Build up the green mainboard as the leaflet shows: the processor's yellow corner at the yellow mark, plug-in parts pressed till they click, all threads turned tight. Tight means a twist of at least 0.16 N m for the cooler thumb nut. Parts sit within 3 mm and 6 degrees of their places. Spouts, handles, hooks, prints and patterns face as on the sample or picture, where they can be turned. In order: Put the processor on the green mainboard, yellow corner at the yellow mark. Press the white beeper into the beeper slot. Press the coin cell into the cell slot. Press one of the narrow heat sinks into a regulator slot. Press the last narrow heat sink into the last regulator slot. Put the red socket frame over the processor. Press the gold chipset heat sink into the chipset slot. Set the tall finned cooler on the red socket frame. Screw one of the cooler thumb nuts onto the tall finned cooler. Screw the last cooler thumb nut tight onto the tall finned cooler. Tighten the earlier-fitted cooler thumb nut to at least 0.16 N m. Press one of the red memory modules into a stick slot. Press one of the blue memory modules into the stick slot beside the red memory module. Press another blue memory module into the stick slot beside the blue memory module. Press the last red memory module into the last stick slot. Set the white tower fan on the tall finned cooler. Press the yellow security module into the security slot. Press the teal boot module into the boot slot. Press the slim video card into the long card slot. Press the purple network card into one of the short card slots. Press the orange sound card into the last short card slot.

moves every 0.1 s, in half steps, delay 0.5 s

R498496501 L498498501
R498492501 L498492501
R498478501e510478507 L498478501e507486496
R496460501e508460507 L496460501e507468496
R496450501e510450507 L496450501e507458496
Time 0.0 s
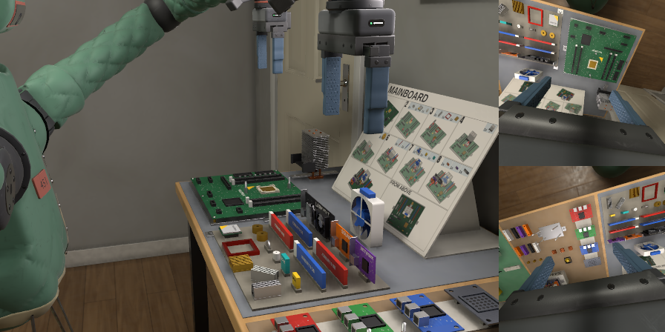C516 R530533408500600500476500597110e436489323 L511531545500600500476500597110e437497645

R496454501e510454507 L496454501e509462497
R498462501e513458506 L498464501e509466497
R499478502e513472506 L498480501e509480498
hold
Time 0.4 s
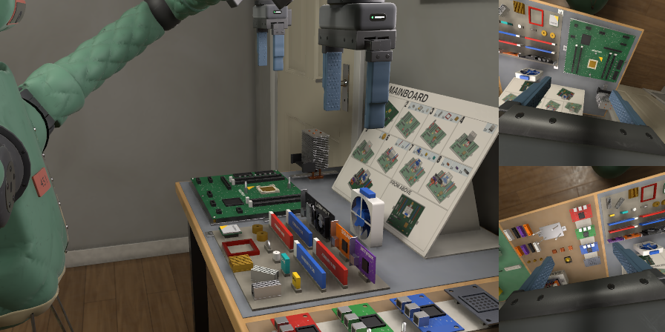C516 R530530408500600500476500597110e436487323 L511529545500600500476500597110e437496645

hold
hold
hold
hold
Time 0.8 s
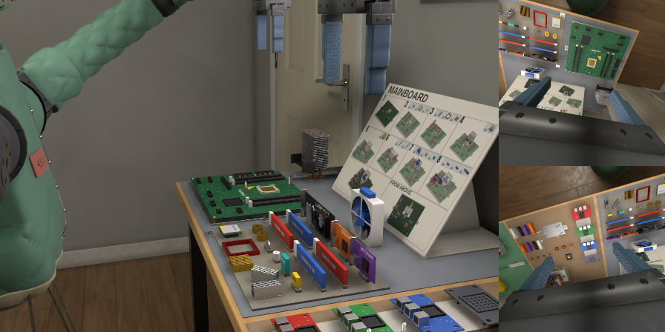C516 R530522408500600500476500597110e436478323 L511520545500600500476500597110e436487645

B493500502
B482500505
B474500507
B477500506
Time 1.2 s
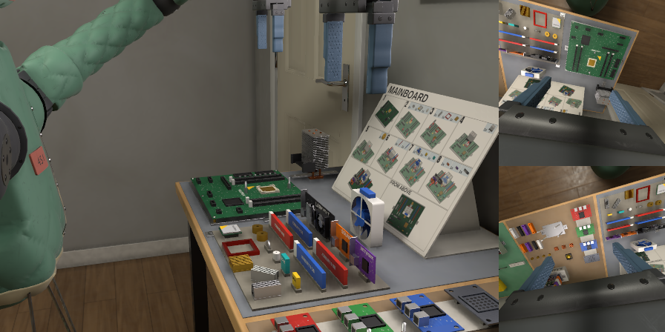C516 R530522408500600500476500597110e436477323 L511520545500600500476500597110e436486645

B488500503
hold
hold
hold
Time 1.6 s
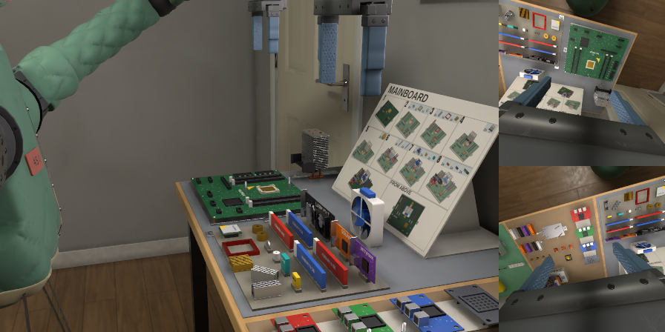C516 R527523408499600500475500597110e434477322 L506521545499600500475500597110e432486645

hold
L484488499
hold
hold
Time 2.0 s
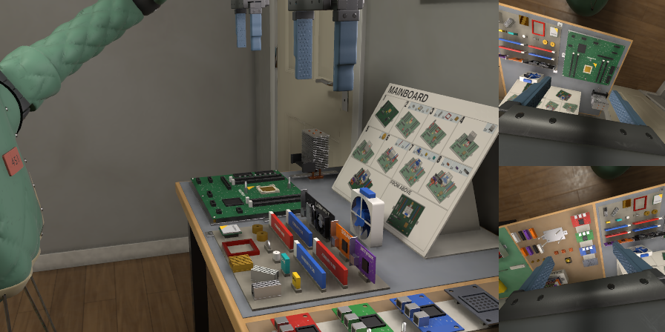C516 R522522408500600500474500597110e430477322 L500520545500600500474500597110e425486644

hold
hold
R499496497 L496500499500500500460
R500494479 L488510479500500500460
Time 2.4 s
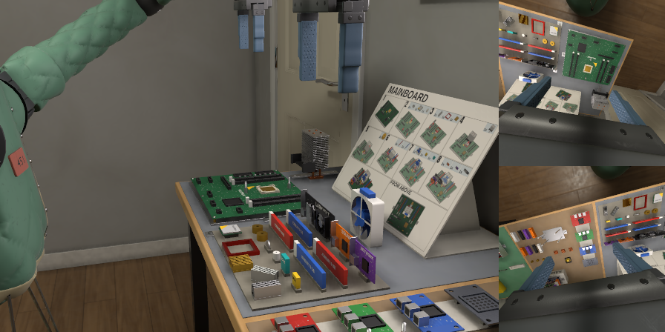C516 R522522408500600500474500597110e429478322 L500520545500600500474500597110e425486644

R506496456 L480526456500500500460
R514498429 L478544432500500500460
R522498412 L477558419500500500472e545502464
R524496405 L477568415e550504461
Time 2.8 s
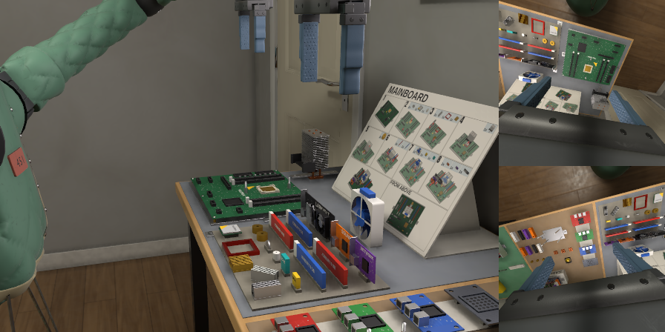C516 R523522408500600500474500597110e430477322 L501521545499600500474500597110e425486644

R522496411 L474570423e549510463
R517494428 L474578429e554518463
R510496449 L477582434e555520461
R504494474 L480588439e556526461
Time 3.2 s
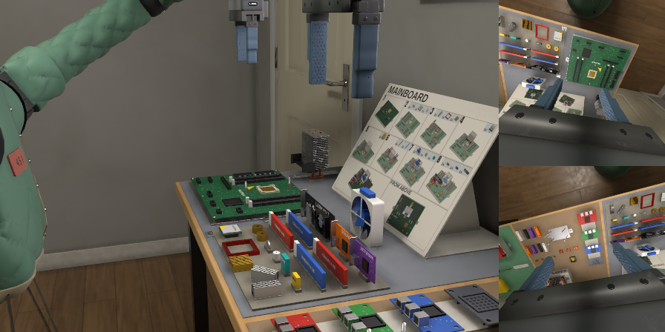C516 R525522397500600500474500597110e428483318 L498528534499600500474500597066e429486641

R499496491 L482592444e556530461
L484594453499500497500e553536465
L484598459e551540466
L486604466e550546468
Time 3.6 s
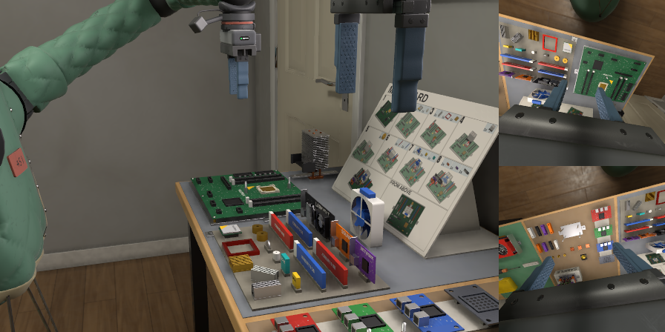C516 R530522380500600501474499597110e426492312 L493544518499600501474499597054e438487633

L490606472e550552470
L494608479e546556475
L494606486e541556477
L494588494
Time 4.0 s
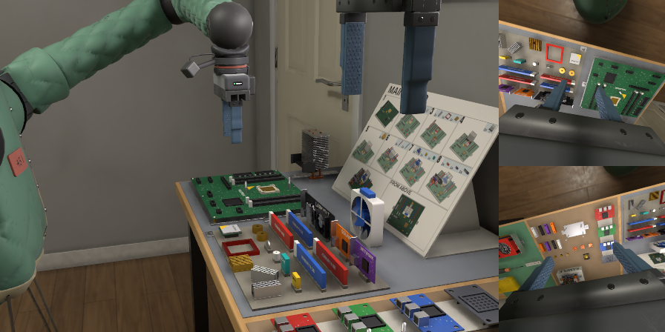C516 R530522377500600500474500597110e426494311 L490564507500600500474500597054e448492626

L496562499
L497532501
hold
hold
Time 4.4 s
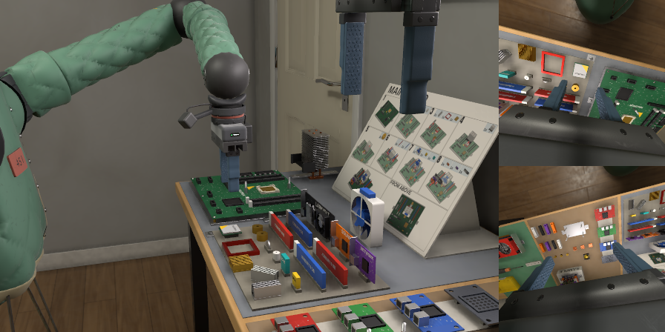C516 R530522377500600500474500597110e425494311 L489587501500600500474500597054e457501620

hold
hold
hold
R497496503 L497496501
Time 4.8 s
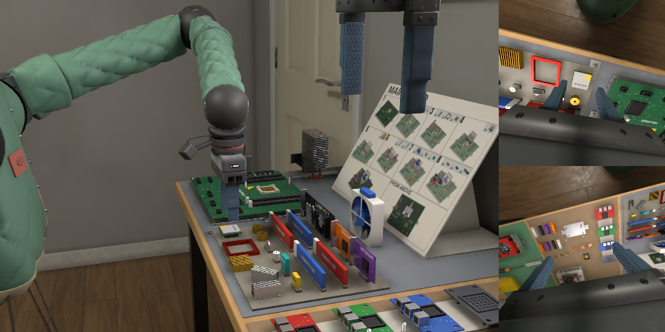C516 R530522377500600500474500597110e425494311 L488599500500600500474500597054e462508618

R494494505 L495494503
hold
R495494503 L497496501
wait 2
L497516501500502500500
R496496501 L498534499
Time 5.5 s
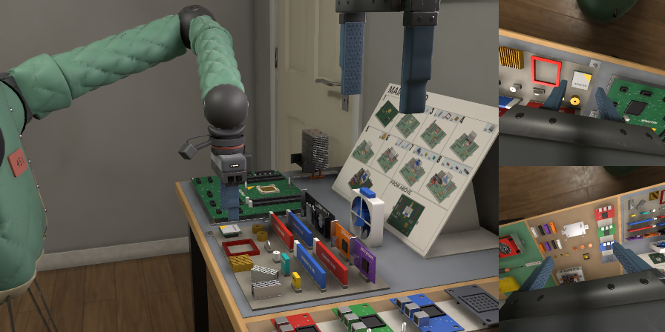C516 R530522378500600500474500597110e425493312 L488598500500600500474500597054e462508619

L498538499
L498532499e514520490
L496518499e510508488
Le506506494
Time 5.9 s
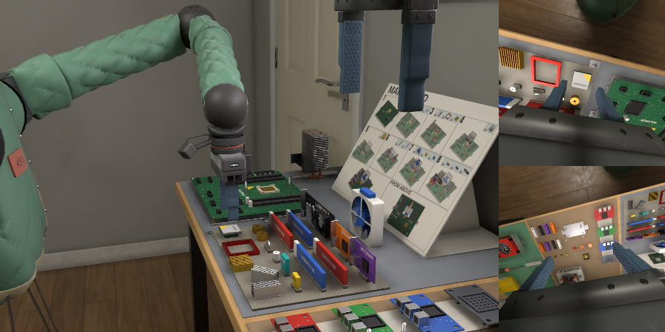C516 R530522378500600500474500597110e425493312 L488598500500600500474500597054e462508619

L497498501
hold
L499498502500500500460
L497498501500500500460
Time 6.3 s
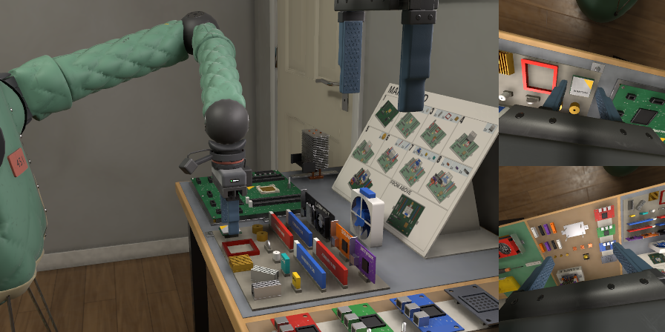C516 R530522378500600500474500597110e425493311 L488606500500600500475500597054e464512618

L497496501500500500460
L497496501500500500460
L497496501500500500464
L497498501
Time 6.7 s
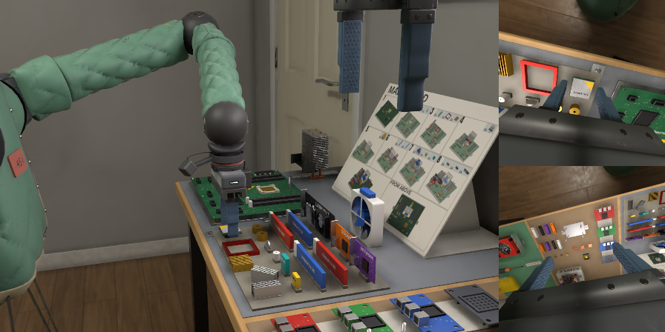C516 R530522378500600500474500597110e425494311 L488606500500600500475500597054e464512617

L497494501
L500474506
L503454516
L513456546
L525470579e456496559
L533484601e448506572
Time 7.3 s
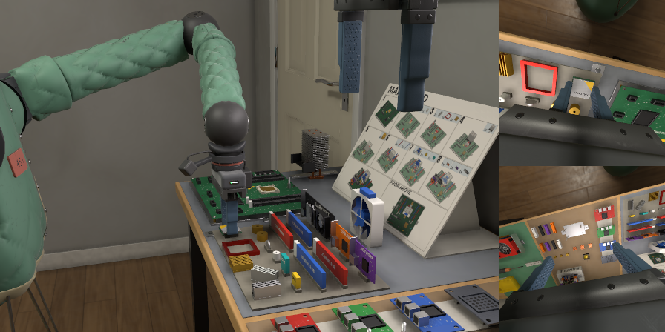C516 R530522378500600500474500597110e425494311 L488606500500600500475500597036e464512617

L536492610e446514571
L536496610e447518567
L537496608e447518561
L537496608e446516558
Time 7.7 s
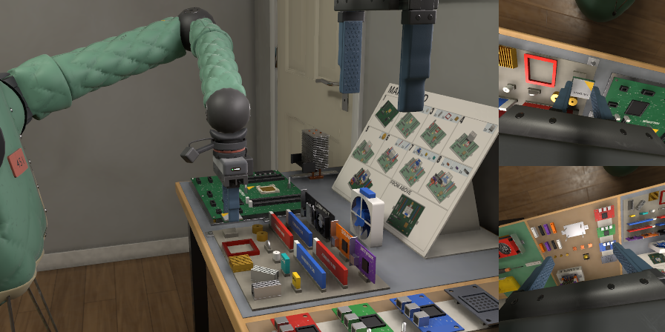C516 R530522377500600500474500597110e425494312 L489600504500600500475500597036e460510622

L535498608e450520551
L537496608e451520549
L534498605e455520542
L525506579e470516528
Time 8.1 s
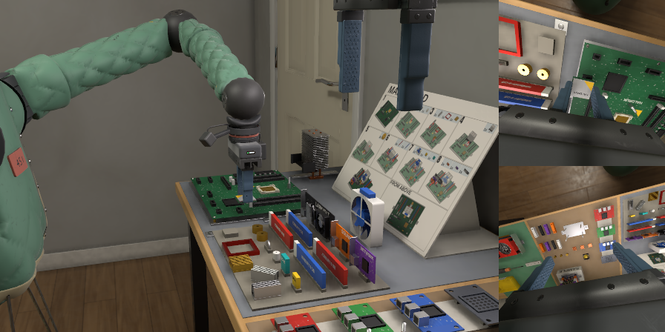C516 R530522378500600500474500597110e425493311 L497598526500600500475500597036e447511637

L517512554
L507508523
L502500507
hold
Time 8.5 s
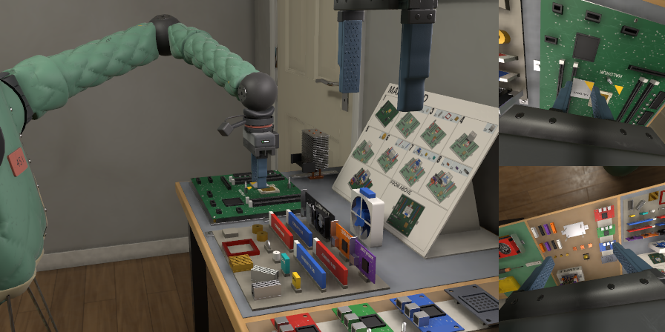C516 R530522378500600500474500597110e425494311 L505598548500600500475500597036e435515650

hold
hold
hold
L497504501500498500500
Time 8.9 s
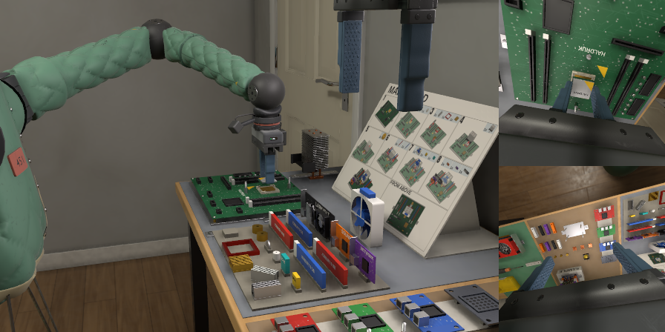C516 R530522378500600500474500597110e425494311 L509600560500600500475500597036e430517654

L497510501
L497514501
L497512501
L497510501
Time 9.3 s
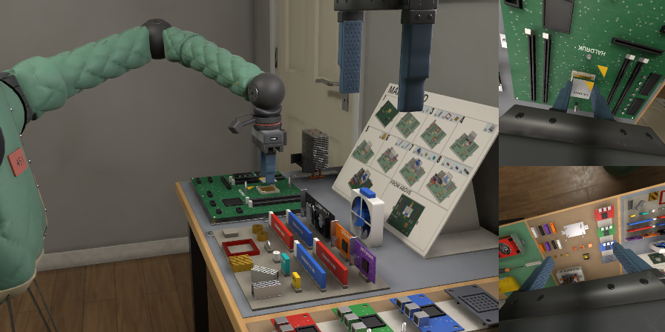C516 R530522378500600500474500597110e425494311 L509600560500600500475500597036e429517654

L497508501
L497506501
L497504501
hold
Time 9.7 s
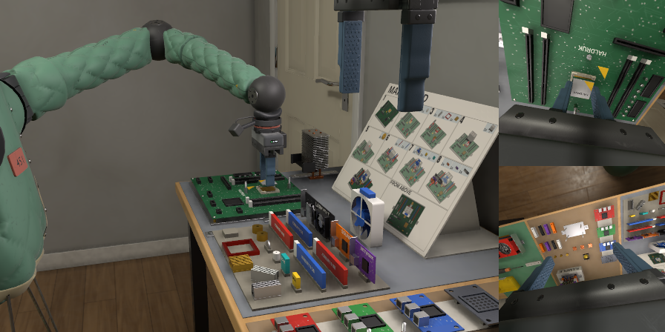C516 R530522378500600500474500597110e425494311 L509602560500600500474500597036e430518654

hold
L497500503
hold
L497498503500500500511
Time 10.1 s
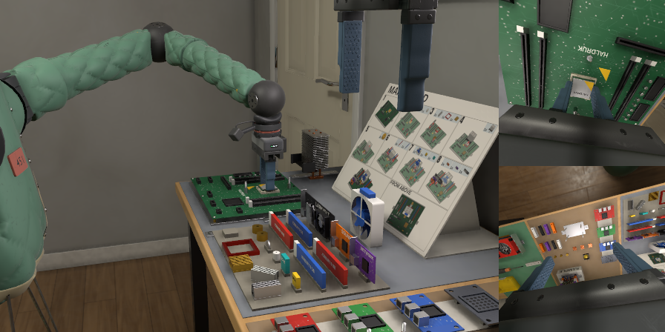C516 R530522378500600500474500597110e425494311 L509604560500600500474500597036e430519655

hold
hold
hold
L498494499
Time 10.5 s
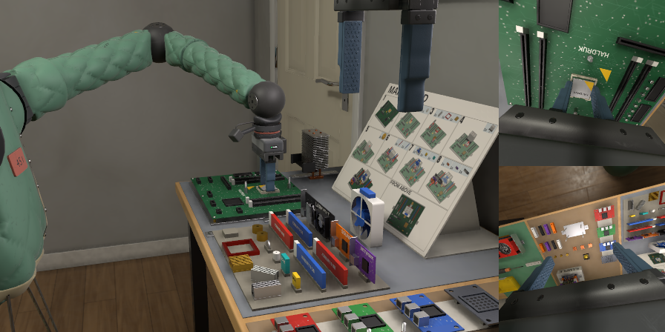C516 R530522378500600500474500597110e425494311 L509605560500600500474500597036e430520655

L497474495
L498450487e508478488
L498438460e523466474
L499442430e542466459
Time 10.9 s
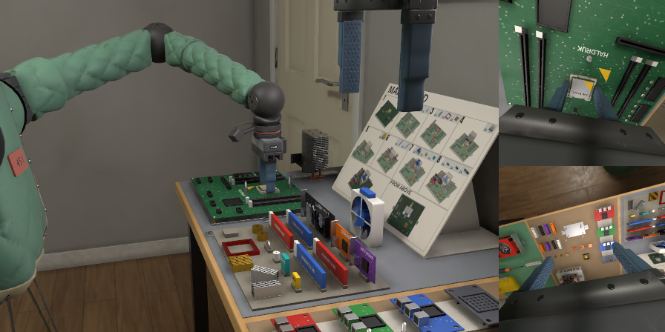C516 R530522378500600500474500597110e425494311 L509605561500600500474500597047e430520655

L498458407e562476444
L498480401e568486438
L499492397e572490431
L499496397e571492428
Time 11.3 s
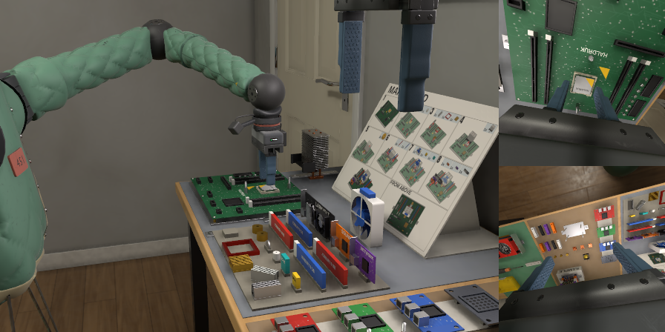C516 R530522378500600500474500597110e425494311 L509599559500600500474500597047e430517654

L499498392e573496422
L497500392e570496419
L497500396
L499498397
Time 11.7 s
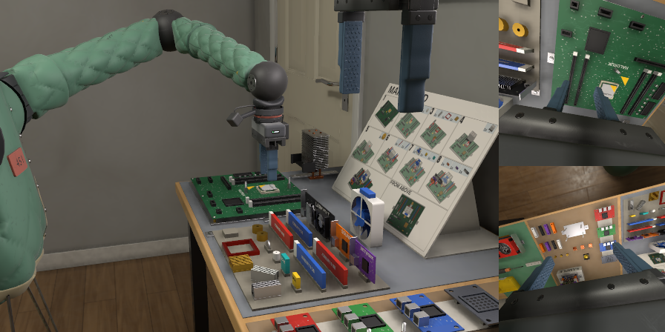C516 R530522377500600500474500597110e425494311 L509592539500600500474500597047e440511644

L499500397e561504414
L500498395e558502409
L498498394e555504406
L497500396e551508405
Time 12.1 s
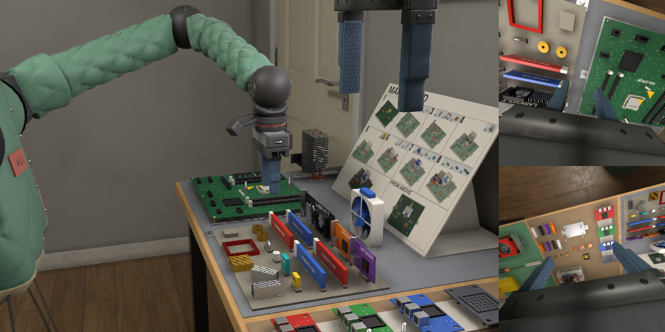C516 R530522378500600500474500597110e425494311 L510592516500600501474499597047e454508629

L497504396e548508402
L498508401e543510405
L498518428
L499528456
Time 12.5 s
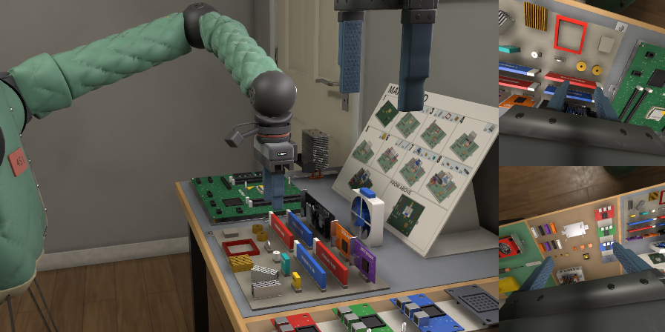C516 R530522378500600500474500597110e425493311 L510592494500600500474499597047e466507611

L499520483
hold
hold
hold
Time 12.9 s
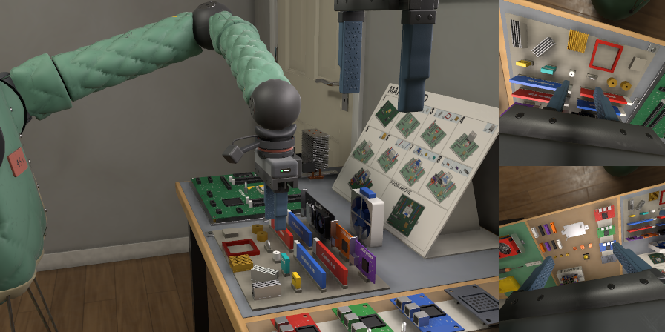C516 R530522377500600500474500597110e425493311 L510594473500600501474499597047e475507592

L497512501498500499480
L497526501
L497530501500500500500
L497526501
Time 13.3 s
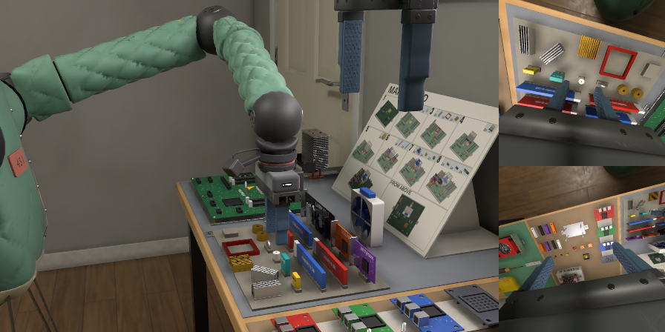C516 R530522378500600500474500597110e425493312 L510598469500600500474500597047e478509587

L497524501
L497520501
hold
L497502501
